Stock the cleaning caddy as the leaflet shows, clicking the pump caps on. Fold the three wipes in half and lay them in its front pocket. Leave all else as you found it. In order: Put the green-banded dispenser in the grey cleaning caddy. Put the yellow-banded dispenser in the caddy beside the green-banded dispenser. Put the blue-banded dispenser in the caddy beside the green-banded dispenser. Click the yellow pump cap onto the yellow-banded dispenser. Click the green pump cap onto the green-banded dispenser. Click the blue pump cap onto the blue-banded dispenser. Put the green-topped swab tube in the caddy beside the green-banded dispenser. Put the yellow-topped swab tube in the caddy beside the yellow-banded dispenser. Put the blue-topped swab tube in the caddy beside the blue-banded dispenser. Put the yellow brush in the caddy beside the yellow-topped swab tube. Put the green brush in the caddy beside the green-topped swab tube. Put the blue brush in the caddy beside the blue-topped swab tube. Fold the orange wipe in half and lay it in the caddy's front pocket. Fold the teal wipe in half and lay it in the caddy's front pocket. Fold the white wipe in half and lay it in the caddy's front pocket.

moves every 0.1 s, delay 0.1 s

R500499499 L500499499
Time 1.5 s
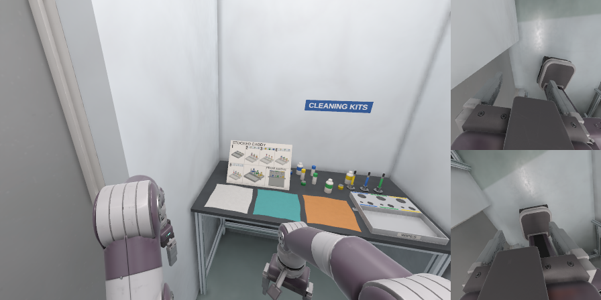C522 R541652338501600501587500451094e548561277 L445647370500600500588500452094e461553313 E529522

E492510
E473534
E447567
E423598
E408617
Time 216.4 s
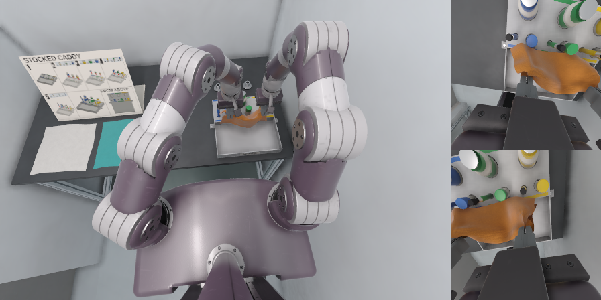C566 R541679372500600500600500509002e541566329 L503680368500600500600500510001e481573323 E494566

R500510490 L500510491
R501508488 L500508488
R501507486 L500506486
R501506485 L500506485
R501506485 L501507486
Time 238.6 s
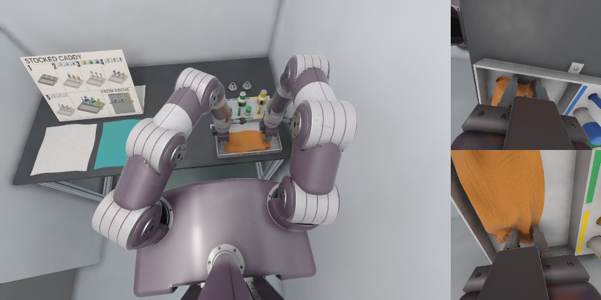C566 R548713361500600500490500600031e546590337 L496713356501600500490500600034e482593328 E494566

R500502496 L499502495500500500497
hold
R499502497
hold
hold
R499502496500500500494 L499499498
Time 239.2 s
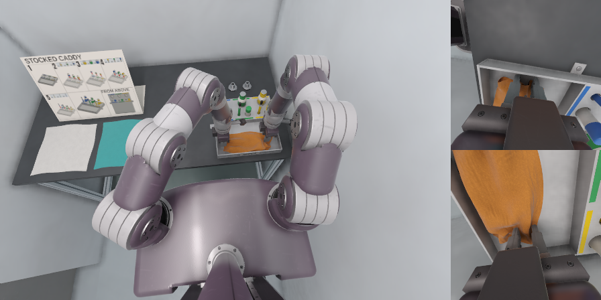C566 R548713360500600500490500600026e546590337 L496713355500600500490500600025e483593328 E494566

R499502495500500500490 L499497498500500500497
R500502494 L497497498
R500502495500500501497 L495498499500500500493
R499500496 L496499499
R499499498 L498499498500500501497
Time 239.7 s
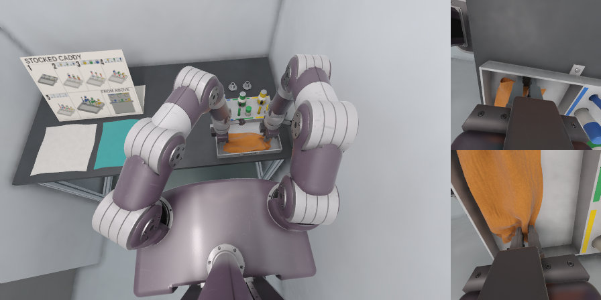C566 R549713359500600500490500600013e547589336 L495713354501600500490500600015e482591328 E494566

R499498498 L499499498500500500492
L500499498500500500500
L500499499500500500504
R500500499500500500493 L499499499500500500494
R500500500500500500493 L499499499500500500492
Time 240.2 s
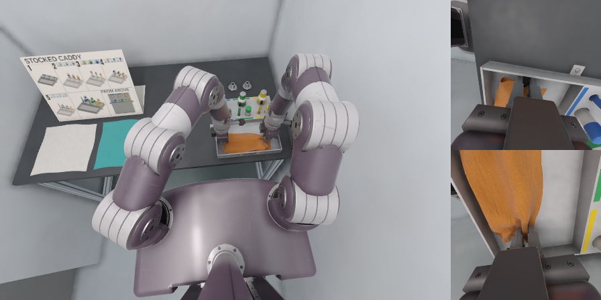C566 R548713358499600500490500600013e547589336 L495712354500600500490500600015e482591327 E494566

L499500499500500500495
R499499499
L499500499
hold
hold
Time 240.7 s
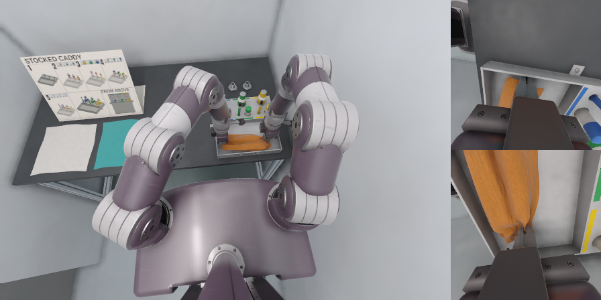C566 R548713359499600500490500600004e547589336 L494712354500600500490500600003e482591327 E494566

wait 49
R499497499 L499498499
R499494499 L499495498
R499490498 L500491498
R500488497 L500488498
R500485498500500499495 L500486498
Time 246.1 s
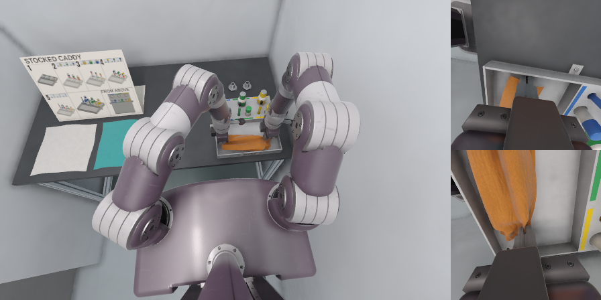C566 R548711358499600500490500600004e547587335 L495710353500600500490500600003e482589327 E494566

R499484498 L500484498
R499483498500500500500 L500483498
R499483498 L499484498
R499484498 L499486498
R499487497 L500487498
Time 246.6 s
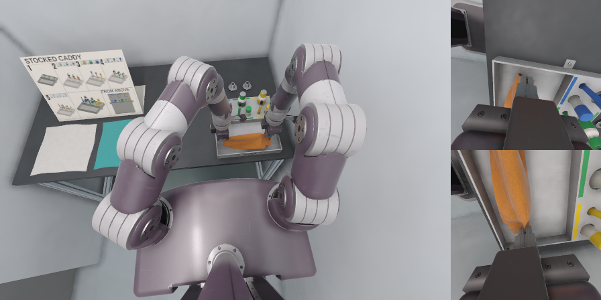C566 R548702358500600500490500600003e546579332 L495702353500600500490500600003e481582325 E494566

R499490498 L500490498
R499492499 L500493498
L499496499
hold
hold
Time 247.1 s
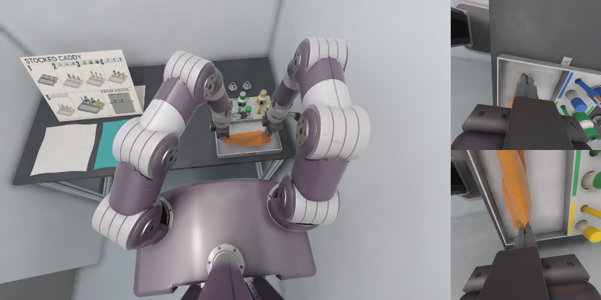C566 R548697358500600500490500600003e546575331 L495698352500600500490500600003e481578323 E494566

hold
R500502499 L500500500
R500506499 L500502500
R500511499 L499504501
R500514500 L499505502
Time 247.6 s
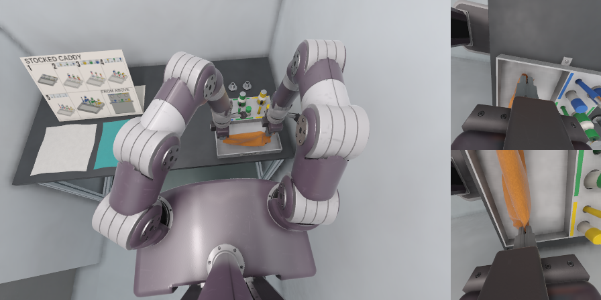C566 R548700358500600500490500600003e546577331 L495699353500600500490500600003e481579324 E494566

R500516500 L499506503
R500517500 L499507503
R500517500 L499506503
R499515499 L499505502
R499511499 L499504501
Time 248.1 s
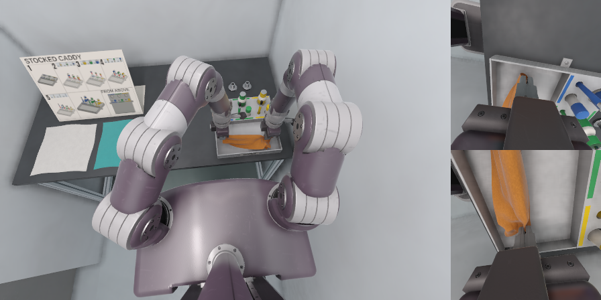C566 R549710358500600500490500600003e547585335 L495702355500600500490500600003e481583325 E494566

R500507499 L499503501
R500503500
hold
hold
hold
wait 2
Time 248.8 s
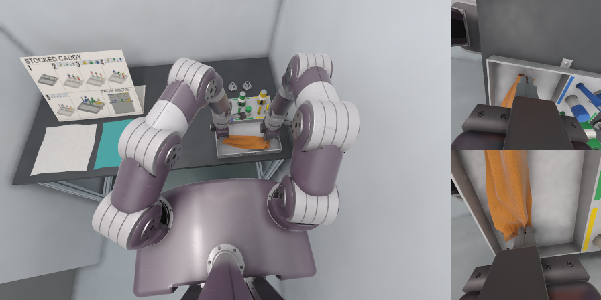C566 R549712358500600500490500600003e547588336 L495704355500600500490500600003e481584326 E494566

hold
R499501499500500500511
R499501501
R499500504500500500509
R499498505
R499498504501500500508
R499499503
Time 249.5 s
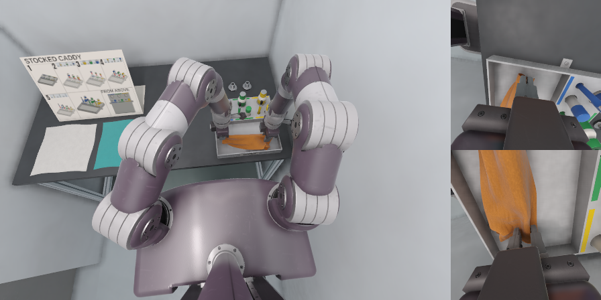C566 R549713360500600500490500600022e547589336 L495704355500600500490500600003e481584326 E494566

R499500503500500500508
R499501504
R498501504500500500508
R498500504
R499501503
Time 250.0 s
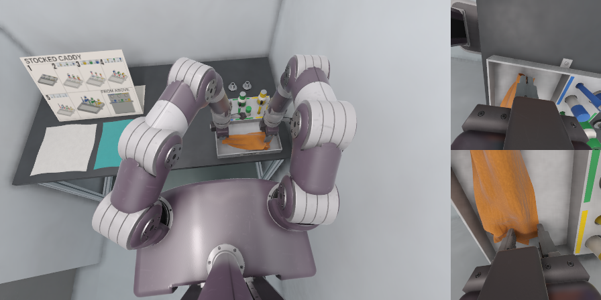C566 R548713362500600500490500600046e546590337 L495704355500600500490500600003e481584326 E494566

hold
R500500500
hold
hold
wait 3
R499500499498500500500
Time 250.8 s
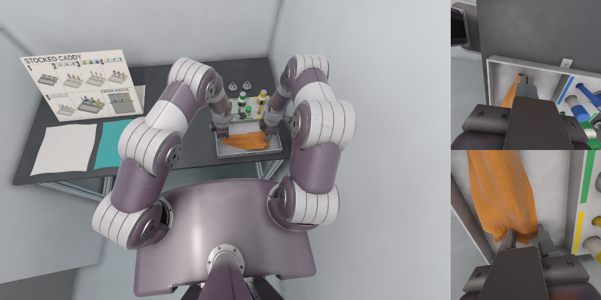C566 R548713363500600500490500600046e546591337 L495704355500600500490500600003e481584326 E494566

R499500500496500499500
R499499500496500499500
R499499499496500500500
R500500500497500500500
R500501501
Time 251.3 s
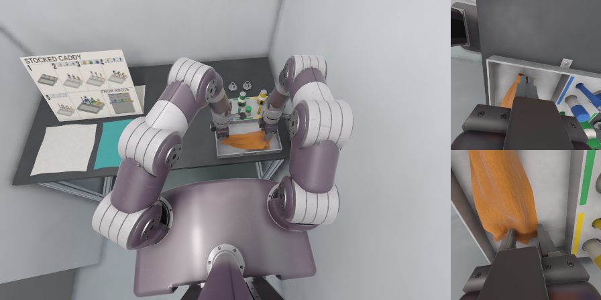C566 R548713364500600493490507599046e546592338 L495704355500600500490500600003e481584326 E494566

R499501503
R499501504
R499501505
R499501506
R498501506
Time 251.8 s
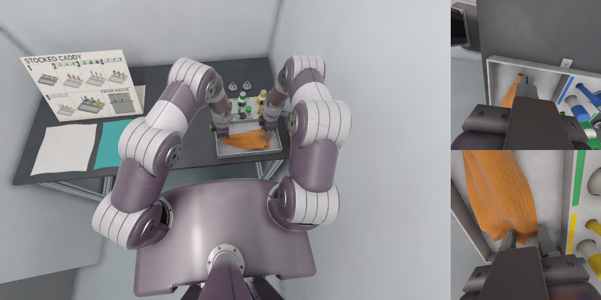C566 R548713366501600493490507599046e546593339 L495704356500600500490500600003e481584326 E494566

R498501505
R499501504
R499501503
R499501501
hold
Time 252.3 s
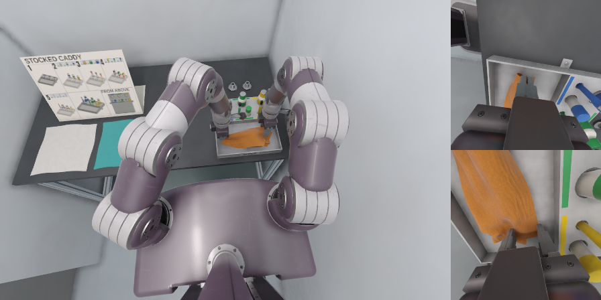C566 R548713369501600493490507599046e545594340 L495704356500600500490500600003e481584326 E494566

R500501499
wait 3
R500500498500500500500
R500500498502500500500
R500499498503500500500
R500498497503501500500
R500498498503501500500
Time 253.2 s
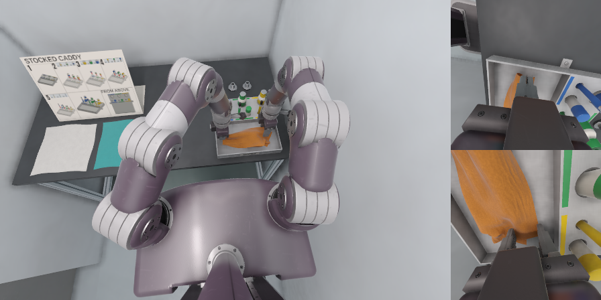C566 R548713369500600496490504599046e545593339 L495704355500600500490500600003e481584326 E494566

R500499498503500500500
R500500498
hold
R499499499
hold
hold
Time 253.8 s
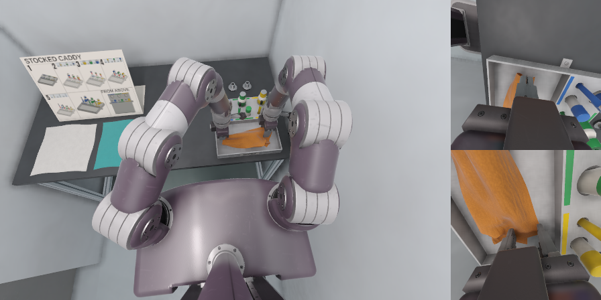C566 R548713368500600499491501600046e546592339 L495704355500600500490500600003e481584326 E494566

R499500499
R499501499
R500501499
R500501499
hold
R499502499500500500496
R500501496
R500501493500500500494
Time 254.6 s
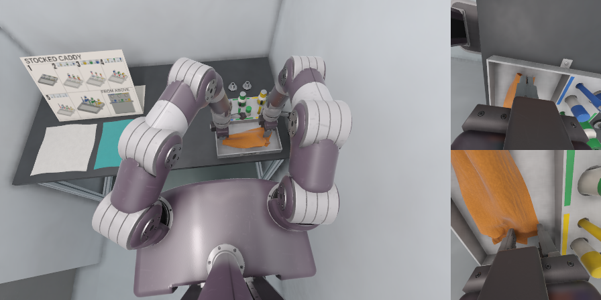C566 R548713369500600499491501600043e546593339 L495704356500600500490500600003e481584326 E494566

R500501490
R501501489500500500496
R501501488
R500501488500500500495
R500501489
